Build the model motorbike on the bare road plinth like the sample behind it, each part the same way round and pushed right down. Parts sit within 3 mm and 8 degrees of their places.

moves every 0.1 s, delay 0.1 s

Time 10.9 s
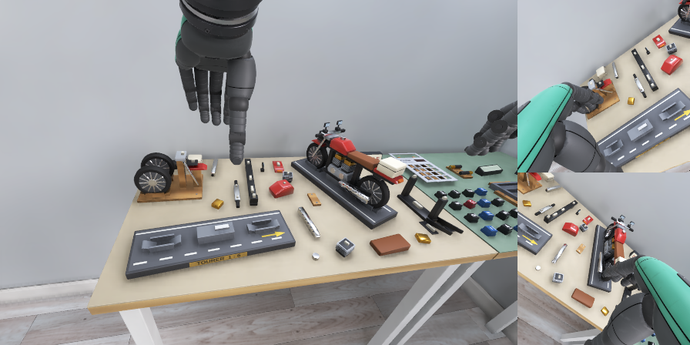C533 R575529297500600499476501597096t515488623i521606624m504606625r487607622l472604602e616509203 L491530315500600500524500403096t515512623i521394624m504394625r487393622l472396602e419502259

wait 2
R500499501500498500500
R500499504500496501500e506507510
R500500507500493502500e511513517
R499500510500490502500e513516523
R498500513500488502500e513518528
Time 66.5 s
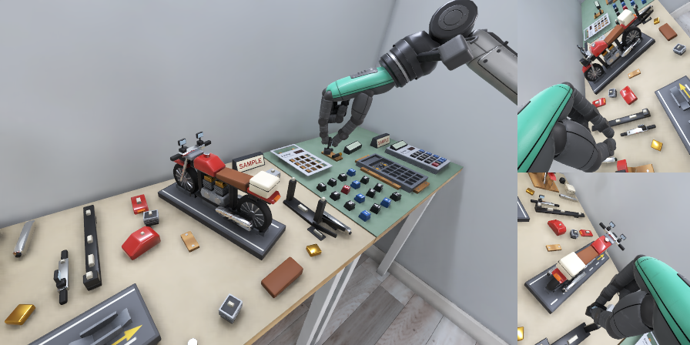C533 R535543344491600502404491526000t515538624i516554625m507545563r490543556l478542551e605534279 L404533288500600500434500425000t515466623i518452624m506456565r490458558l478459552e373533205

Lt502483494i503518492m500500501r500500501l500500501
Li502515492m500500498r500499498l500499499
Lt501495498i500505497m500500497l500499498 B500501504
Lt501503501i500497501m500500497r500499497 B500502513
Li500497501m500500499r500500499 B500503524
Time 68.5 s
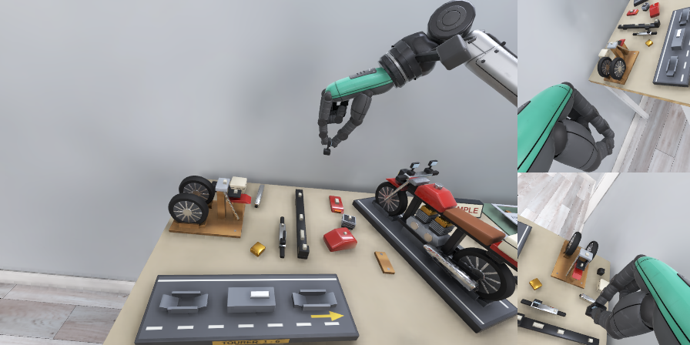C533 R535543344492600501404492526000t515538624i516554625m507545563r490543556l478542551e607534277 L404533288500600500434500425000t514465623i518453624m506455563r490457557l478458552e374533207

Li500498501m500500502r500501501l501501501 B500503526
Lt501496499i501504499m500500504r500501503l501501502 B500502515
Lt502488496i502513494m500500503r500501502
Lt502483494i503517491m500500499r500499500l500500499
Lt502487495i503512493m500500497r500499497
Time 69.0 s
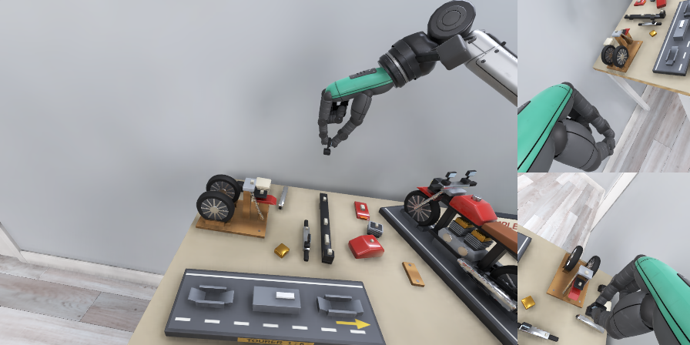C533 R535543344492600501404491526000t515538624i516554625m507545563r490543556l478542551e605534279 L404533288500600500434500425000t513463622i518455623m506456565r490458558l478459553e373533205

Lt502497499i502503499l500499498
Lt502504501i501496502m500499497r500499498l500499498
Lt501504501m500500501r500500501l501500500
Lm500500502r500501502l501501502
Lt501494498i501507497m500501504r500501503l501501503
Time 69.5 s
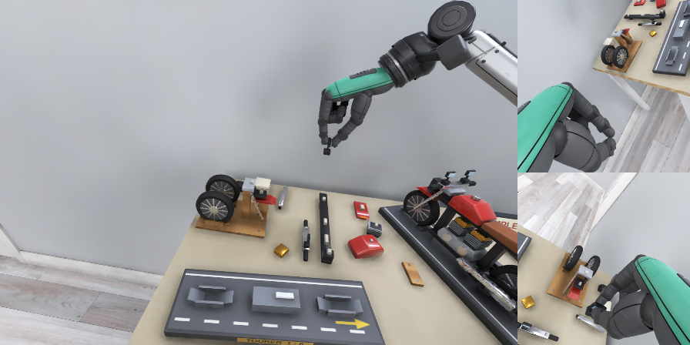C533 R535543344491600501404491526000t515538624i516554625m507545563r490543556l478542551e605535279 L404533288500600500434500425000t514467623i519451625m506455564r490458557l479459552e373533205

Lt502485495i502515493m500500502r500500501
Lt502483494i502517491m500500499r500499499l500499499
Li503515493r500499498
Lt503491497i503509496m500500497r500499497l500499498
R500507500 Lt502500500i501500500m500500497l500499498
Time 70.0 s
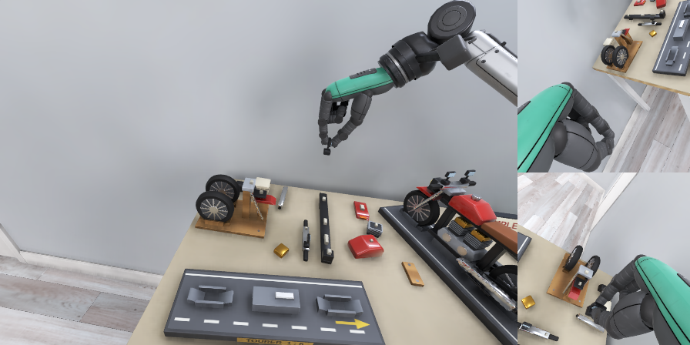C533 R535543344491600501404491526000t515538624i516554625m507545563r490543556l478542551e605535279 L404533288500600500434500425000t514463622i520455624m506456564r490457557l478458552e373533205

R500519500 Lt501504501i498496501m500499498
R500534500 Lm500500502r500501501l501501501
R500547500 Lm500501504r500501503l501501503
R500555500 Lt501493498i501508497m500501504r500501503l501501503
R499559500 Lt502484494i503516492m500500501r500500501l500500501
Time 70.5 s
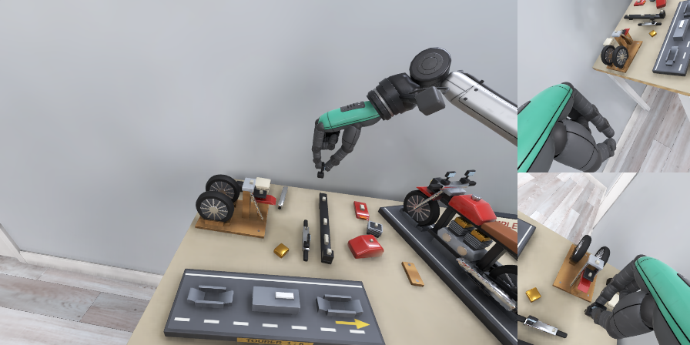C533 R535566345491600501404491526000t515538624i516554625m507545563r490543556l478542551e609541275 L404533288500600500434500425000t515464622i519454624m506456566r490458559l479459553e373533205

R500558500e507510491 Lt502483494i503517492m500499499r500500499l500500499
R500553499 Lt501493498i501506497m500500497r500499497l500499498
R500542499 Lt501503501i500497501m500500497
R499533499 Lm500500499r500500499
R500520500 Li500498501m500500502r500501501l501501501
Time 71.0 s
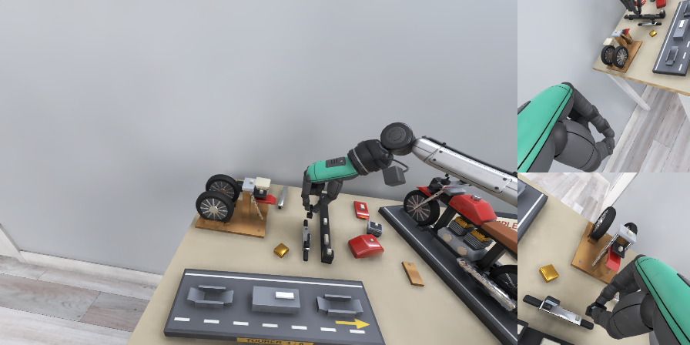C533 R535589344491600501404491526000t515538624i516554625m507545563r490543556l478542551e611546272 L404533288500600500434500425000t514465622i518452624m506456563r490457556l478458551e373533205

R500508500 Lt501497499i501504499m500500504r500501503l501501502
Lt502488496i503512494m500500503
Lt502483494i503517491m500500499r499500500
Lt502489497i499510495m500500497r499499497l500499498
Lt501500500i495499500
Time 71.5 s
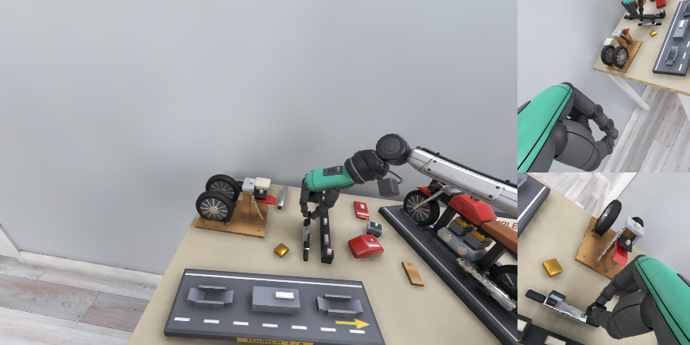C533 R535591345491600501404491526000t515538624i516554625m507545563r490543556l478542551e610546272 L404533288500600500434500425000t512462621i519455623m506456565r490458558l479459553e373533205

Lt503504501i500496501m500499498
R500499500 Lt503504501i501497501m500500501r500500501l500500501
Lm500500502r500501502l500501502
R500499500 Lt501497499i500504499m500501504r500501503l501501503
Lt502488496i502512495m500500502
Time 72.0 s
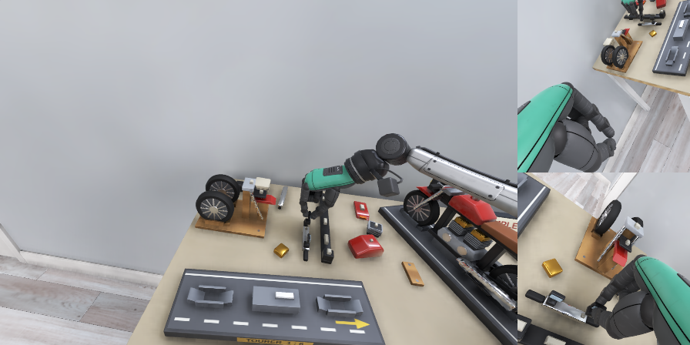C533 R535591345491600501404491526000t515538624i516554625m507545563r490543556l478542551e610546272 L404533288500600500434500425000t514466622i518452624m506456566r490458558l478459553e373533205

Lt502482494i503517492m500500499r500500499l501500500
Lt501489497i499510495m500500497r500499497l500499498
Lt501500500i496500500m500500497
R500502500 Lt502504501i500497501m500499498r500499498l500499498
R500504500501499500500 Lm500500501r500500501l501500500
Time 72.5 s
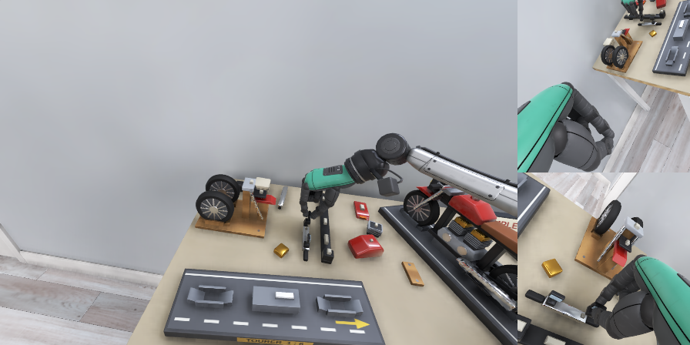C533 R535591345491600501404491526000t515538624i516554625m507545563r490543556l478542551e610547272 L404533288500600500434500425000t513465622i518453624m506455563r490457557l478458551e373533205

R500504500 Lm500500503r500501502l501501502
R500504499 Lt502496499i501504498m500501504r500501503
R500504499 Lt502488497i501512495m500500502
R500504500 Lt503483494i503517492m500500499r500499499l500500499
R500504500 Lt502489496i502511495m500500497r500499497l500500498
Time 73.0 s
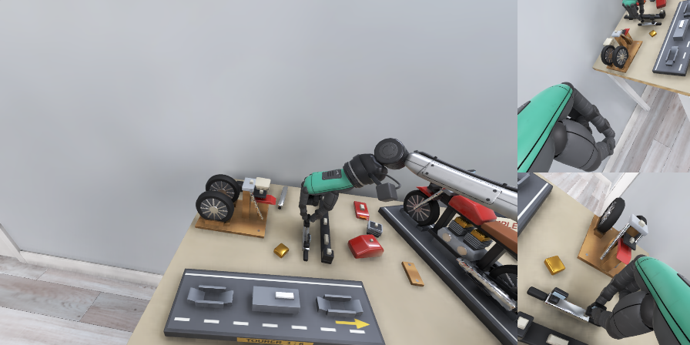C533 R535594345491600502404491525000t515538624i516554625m507545563r490543556l478542551e610547272 L404533288500600500434500425000t513463622i518455623m506456566r490458559l478459553e373533205

R500504500 Lt501498499i501502499m500500497
R501503500 Lt501503501i500497501m500500497r500499498l500499498
R500502500 Li501497501m500499500r500500501l500499500
Lm500500502r500501502l501500502
Lt501496499i501504499m500500504r500501503l501501503
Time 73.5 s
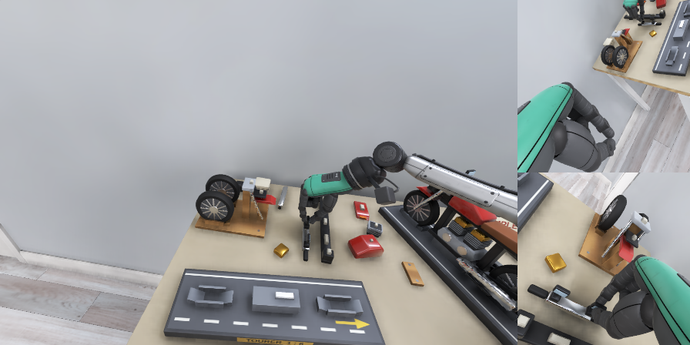C533 R535595345491600502404491525000t515538624i516554625m507545563r490543556l478542551e610548272 L404533288500600500434500425000t514466623i518452624m506456565r490458558l479459553e373533205

Lt502487496i502512495
Lt503482493i503518491m500500499r500500499l500500499
Rt501510497i502489496 Lt502489497i499510495m500500497r500499497
R500503500t501511496i502488495 Lt501500500i496499500l500499498
R500505500 Lt502504501i499497501m500499498l500499498
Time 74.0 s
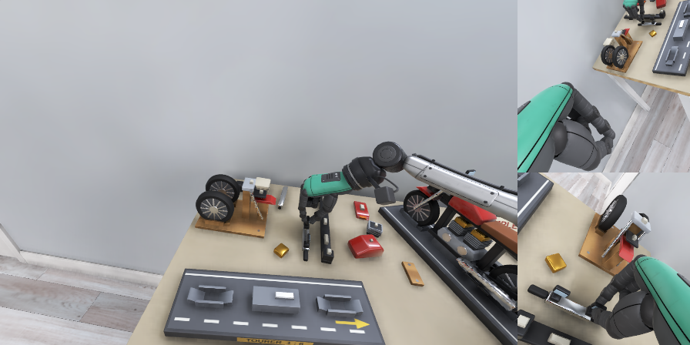C533 R535595345491600502404491525000t515538624i516554625m507545563r490543556l478542551e610548272 L404533288500600500434500425000t512463622i518454624m506456564r490457557l478459552e373533205

R501505499t502512496i502488495 Lm500500501r500500501l501500500
R501505500 Li500499500m500500502r500501502l501501502
R500506500 Lt502497499i501504499m500501504r500501503l501501503
R500506500 Lt502488496i502512495m500500502
R501506500 Lt502483494i503517492m500500499r499500499l500500499
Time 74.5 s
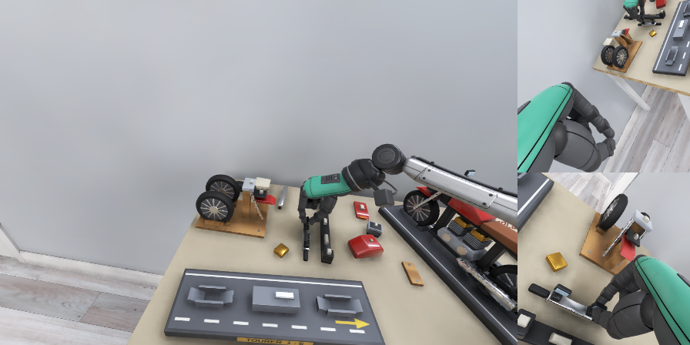C533 R535596345491600502404491525000t515539623i516554625m507545563r490543556l478542551e610548272 L404533288500600500434500425000t514464622i520454624m506456567r490458560l479459554e373533205

R501506500 Lt502488496i501511494m500500497r499499497
Lt501498500i498501499m500500497l500500498
R500506500 Lt503503501i501496501m500499497r500499498l500499498
R500507500 Lm500500501r500500501l500499500
Lm500500503l500500502
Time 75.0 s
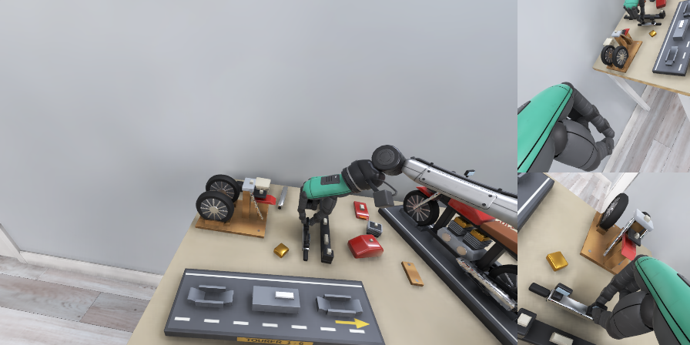C533 R535596345491600502404490525000t515539623i516554625m507545563r490543556l478542551e610548272 L404533288500600500434500425000t514465623i519451624m506455564r490458557l478458552e373533205

Lt501496499i500504499m500501504r500501503l501501503
Lt502488496i502512495
Lt502483494i503518492m500500499r500500499l501500499
Lt501489496i499512494m500500497r500499497
Rt503515495i503485494 Lt501499500i497500500l500499498
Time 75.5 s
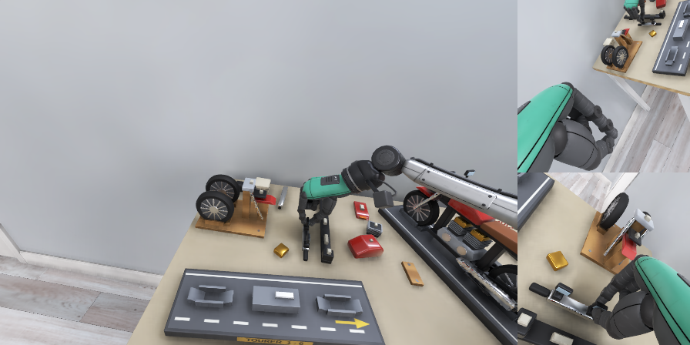C533 R535597345491600502404490525000t515539624i516554625m507545563r490543556l478542551e610548272 L404533288500600500434500425000t512462622i518455624m506456565r490458558l479459553e373533205

R500503500t503518493i503482492 Lt502504501i500497501m500499497r500499498l500499498
R500501500500500500500t502513496i502487495 Li501497501m500499500r500500501l500499500
R500501500t500503499i499495498 Lm500500502l500501502
Rt498499500i496501500 Lt502496499i500504498m500501504r500501503l501501503
Rt500498500i499501500 Lt502488496i501512494
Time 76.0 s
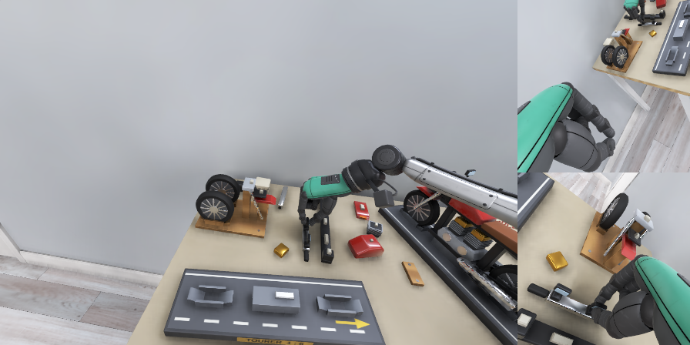C533 R535596345491600502404490525000t515538624i517555625m507545563r490543556l478542551e610548272 L404533288500600500434500425000t514465623i519452624m506456566r490458558l478459553e373533205

R500501500t500498500i499502500 Lt503483494i503517492m500500499r500500499l500500499
Rt500498500 Lt502488496i501511495m500500497r500499497
Ri499502500 Lt501498500i499502500l500499498
Lt502503501i501497501m500499498r500499498l500499498
Rt500499500i499503500m500499505r500500503l500498504 Lm500499501r500500501l501500500
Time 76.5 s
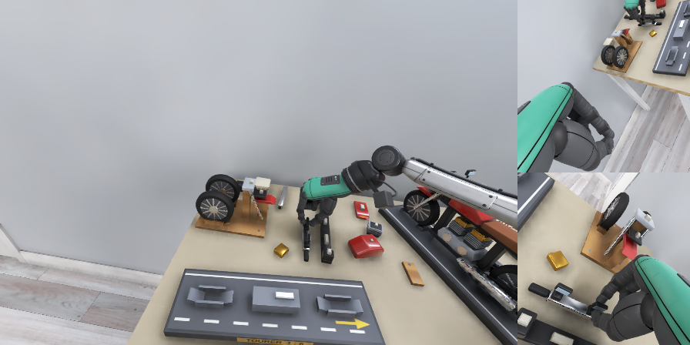C533 R535597345491600502404490525001t515535624i516557625m507545563r490543556l478542551e610548272 L404533288500600500434500425000t513464623i518454624m506456564r490457557l478458552e373533205

Rt500498500m500499504r500499504l500499503 Lt501500501i499493502m500501511r500503510l501502508
R500498500m500499507r500498507l501498506 Lt501499501
R500494500i500501500r500499504l501499504 Lr500501507
R500489500i500501500m500501504r500501503l500500503 Lt501498500i500497501
R500487500m500500502r500500502l500500502 Lt501497500
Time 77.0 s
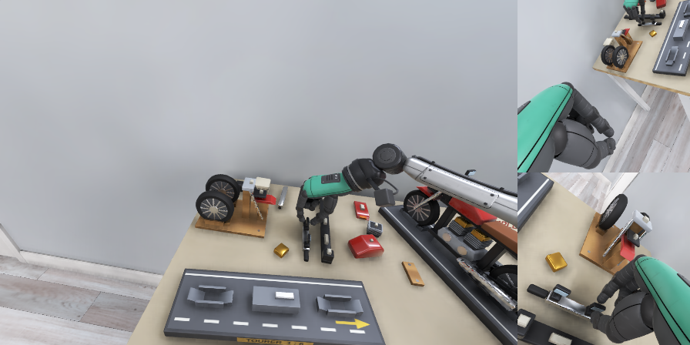C533 R535594345491600502404490525004t515533624i516560625m507544571r490541563l478539557e611548272 L404533288500600500434500425000t514464624i518450625m506457574r490460566l479461560e373533205

R500488499500499499500t500502500i500498500m500500504r500499503l500500502 Lt501497500i500499500
R500493499499495494500t500503500i500496500 Lt500497500i499500500
R500497500498492491500 Lt500497500
R500499500498494493500t500503500i500496500 Lt500497500
Rt500503500i500496500 Lt501496500i500502499
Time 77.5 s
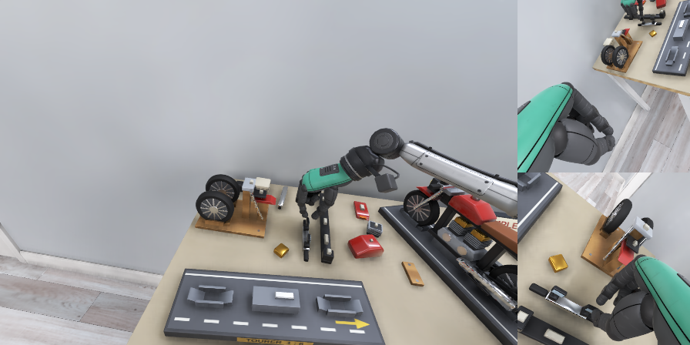C533 R535591344500600500401500517000t515536624i516557625m507544574r490540566l478539559e608547275 L404533288500600500434500425000t514461624i517448626m506457574r490460566l479460560e373533205

Ri500496500 Lt501499500i500504499
Rt500503501i501495500 Lt502491497i502511496m500500498r500500498l500500499
Rt500503501 Lt501497498i501506498m500500497r500500497l500500497
Rt500504500 Lm500500497r500500497
R500501500t500504498i500495498 Lm500500497r500500497l500500498
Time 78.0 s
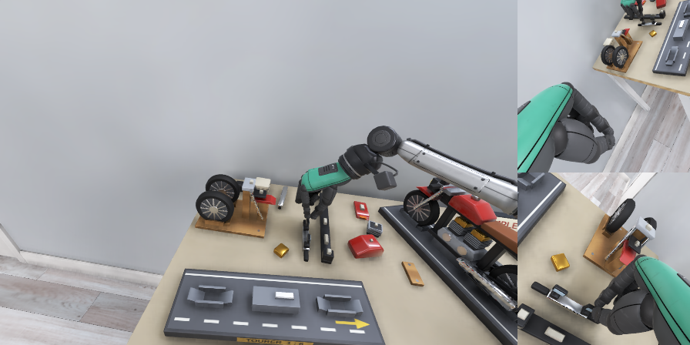C533 R535591344500600500401500517000t515540625i517552626m507544575r490540566l478539559e607547275 L404533288500600500434500425000t514461624i517450625m506457571r490460563l479460557e373533205

R500501500t501511496i502488496m500500498r500500498l501500499 Lt501496499m500500497r500500497l500499498
Rt501505498i501494498m500500497r500500497l501500497 Lt501496499r500499498
Rm500500497r500500497 Li501503499
Rm500500497r500500497l500500498
Rt500504499i500499500r500501499
Rm499500500r500501501l500500501 Lm500499499
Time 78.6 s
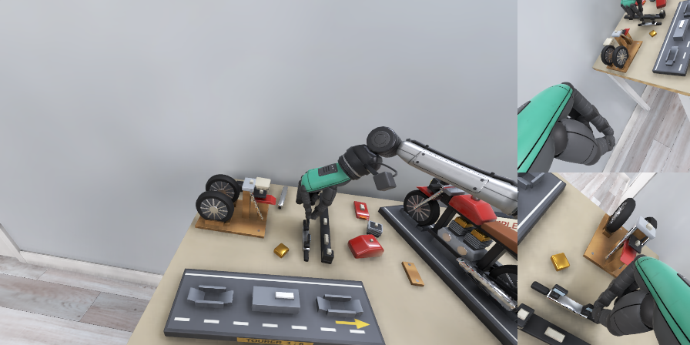C533 R535591344500600500401500517000t515539625i517550625m507544570r490540562l479539556e607547276 L404533288500600500434500425000t514461624i518450625m506457569r490459561l478459555e373533205

R500502499500499500500m500500501r500500502
R500505499500498500500t501506498i501497499r500500501
R500506499500498500500m500500499r500500499l500500499
R500506500m500500498r500501498
R500508500t500504499i500499500m500500499r500500499 Lt500497499
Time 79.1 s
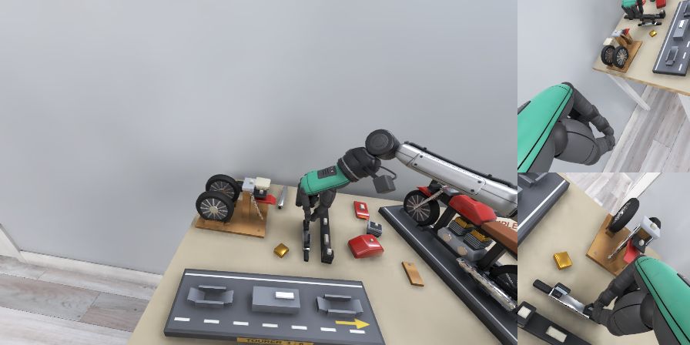C533 R535593344500600500401500515000t515539625i518549625m506544570r490541562l478539556e607548276 L404533288500600500434500425000t515461624i518450625m506456568r490459561l478459555e373533205

R500510499t500504499i500501500m500500501l501500500
R501513499t500507498i500498499r500500501l501500501
R502515500t502515495i502489495m500500499r499500500l501500500 Lt501497499
R502517500t501511497i501494498r500500499l500501499
R502519499
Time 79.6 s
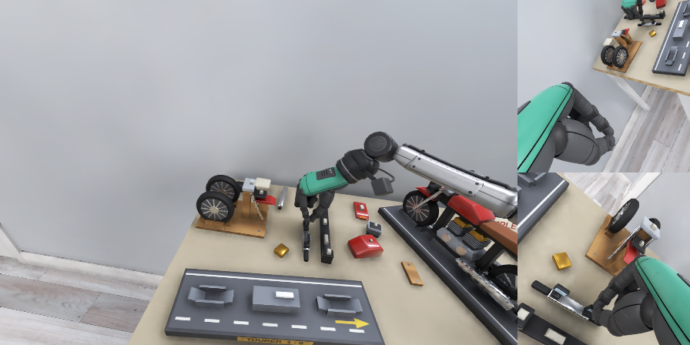C533 R534594345499600501401499515000t514538625i519546624m506544569r490541562l479540556e607548277 L404533288500600500434500425000t515461624i518450625m506456568r490459561l478459555e373533206

R503519499
R504520500t502513496i500495498
Rt502515496i500494498
Rt502516495i500493497m500500499
R504520500t502517495i501492497r500501499l500500499
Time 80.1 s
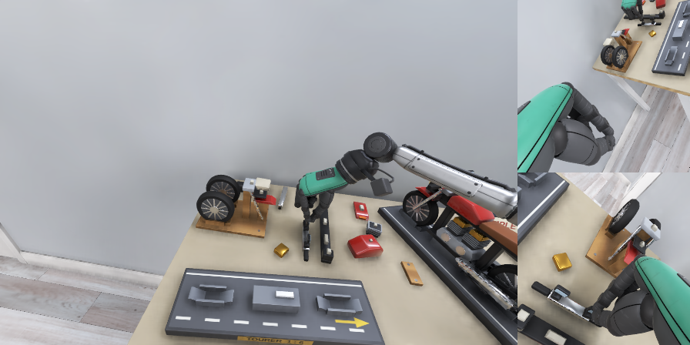C533 R534594345499600501401499515000t513536625i518545623m506544569r490541561l479540556e607549277 L404533288500600500434500425000t515461624i518450625m506456568r490459561l478459555e373533206

Rt503519494i502491496m500500499
Rt503520494i502490496m500500498r499501498l500500499
R503515500499500499500t503521493i501489495l500500499
R503507499500500500500t502522492i500488494r500500498l500500499
R503497500t504524492i502487494m500501499l501501499
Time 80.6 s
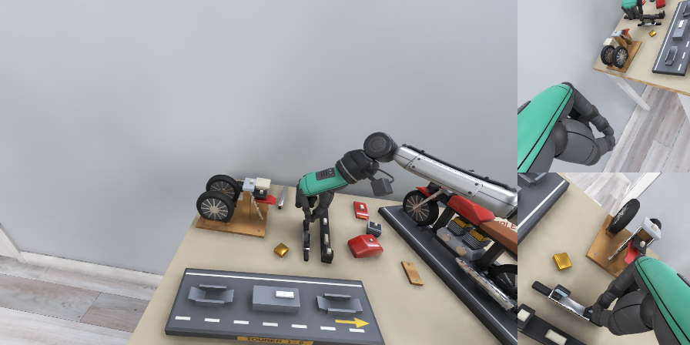C533 R534593345499600501401499515000t513537625i519546624m506544566r490542559l478540554e607548276 L404533288500600500434500425000t515461624i518450625m506456568r490459561l478459555e373533206

R502486500i502485493m500501499l501501499
R501472500t504523491i502482491m500501498r500501499l500501499
R500461499t503503499i499503501m500499502r500500501l500499501 Li500503499
R500461499m500499505r500499504l500498503
R500470500t503504499i499501500m500499506r500498505l501498505
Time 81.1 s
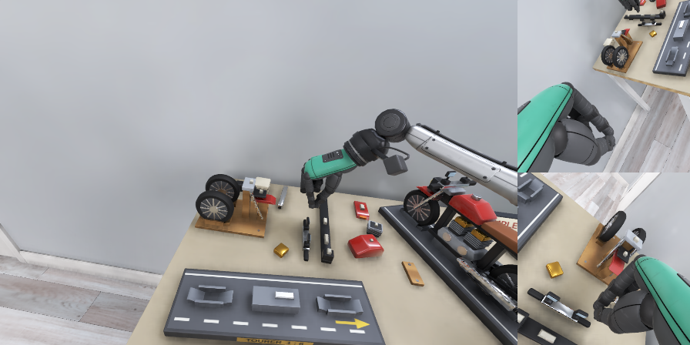C533 R535577344499600501401499515000t513540625i517551625m506544569r490541561l478540555e607545276 L404532288500600500434500425000t515461624i517449625m506456568r490459561l478459555e373533205

R500482500t504523492i503481492m500500502r500499502l501500502
R500492500t504525490i504478490m500500497r500501498l501501498 Li501503499
Rm500500497r500500497
Rt504501500i499501500m500500497r500500497
Rt504500500i500502501m500500501r500500501l500500501
